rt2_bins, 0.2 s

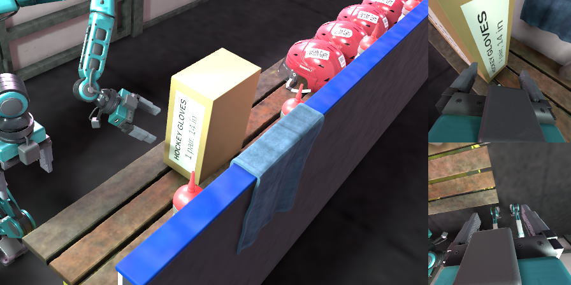R 499 4 846, 0 0 -100, 0 -100 0, 94. L 461 433 715, 63 58 -52, 59 -79 -18, 94. Camera 1118 -333 1577, -38 64 -67, 78 60 14

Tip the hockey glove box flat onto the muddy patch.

0 128 128 128 128 128 128 0 150 131 125 134 115 135 0
